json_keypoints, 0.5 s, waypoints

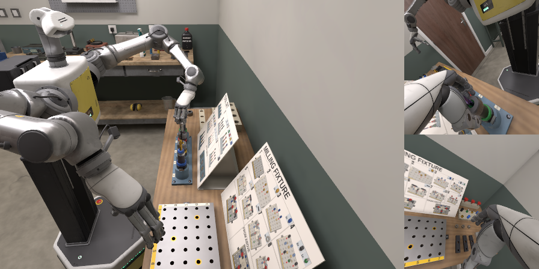R 413 -618 294, 0 0 -100, 81 -59 0, 104, tips 9 -10 133, 25 112 135, 7 113 135, -11 113 131. L 524 84 154, 0 2 -100, 49 87 2, 48, tips 13 -19 134, 25 -83 135, 6 -83 136, -12 -83 131. Base. Camera 524 -953 735, 8 83 -55, 100 -10 0
{"right": {"points": [412.9, -617.7, 413.9, 362.8, -581.1, 294.0, 462.6, -654.1, 293.8], "thumb": [8.8, -10.0, 133.1], "index": [24.9, 112.3, 134.9], "middle": [6.5, 112.7, 135.3], "ring": [-11.4, 113.1, 131.3]}, "left": {"points": [523.9, 81.5, 274.5, 540.5, 113.8, 155.1, 506.9, 54.7, 153.8], "thumb": [13.3, -18.5, 134.1], "index": [25.0, -82.6, 135.3], "middle": [6.2, -82.9, 135.6], "ring": [-11.5, -83.5, 131.3]}, "base": [0.0, 0.0, 0.000]}

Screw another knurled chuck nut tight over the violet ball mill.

{"right": {"points": [412.6, -618.1, 414.0, 362.5, -581.5, 294.1, 462.4, -654.5, 293.9]}, "left": {"points": [523.6, 83.6, 275.6, 507.8, 114.4, 155.7, 537.7, 52.9, 155.5], "thumb": [12.7, -18.2, 134.1], "ring": [-11.5, -83.9, 131.3]}, "base": [-0.2, -0.1, 0.000]}
